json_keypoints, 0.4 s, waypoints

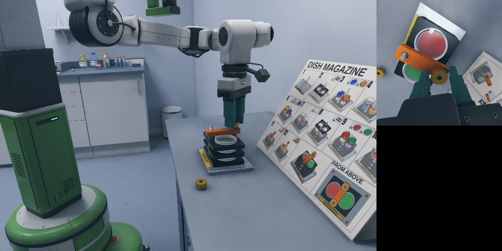R 682 125 116, 0 0 -100, 19 98 0, 35. Base. Camera 922 -524 333, -49 81 -31, 86 50 -4
{"arm": {"points": [681.6, 124.8, 235.8, 676.7, 97.8, 115.8, 687.1, 151.9, 115.8]}, "base": [0.0, 0.0, 0.000]}

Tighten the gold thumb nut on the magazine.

{"arm": {"points": [681.6, 124.6, 235.7, 697.8, 102.2, 115.8, 666.0, 147.3, 115.7]}, "base": [0.3, -0.2, 0.000]}
